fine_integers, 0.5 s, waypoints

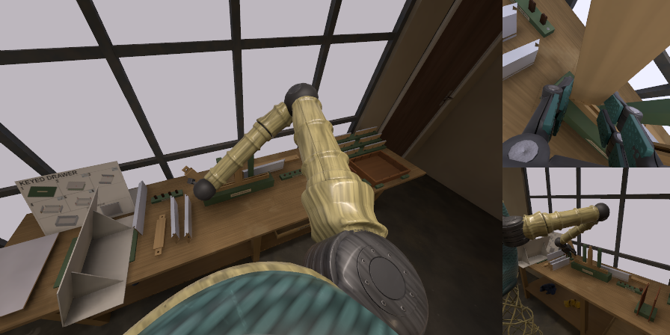R 708 -226 995, 66 -23 -71, 9 -92 39, 44. Base. Head -39 43. Camera 115 -52 1670, 57 -46 -68, -62 -78 0
70781,-22605,99505,26088,3193,9675,4418,0,0,0,-6749,7541

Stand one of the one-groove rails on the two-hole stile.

72313,-23876,98743,27504,-3380,11216,3437,-5,0,-1,-6749,7541
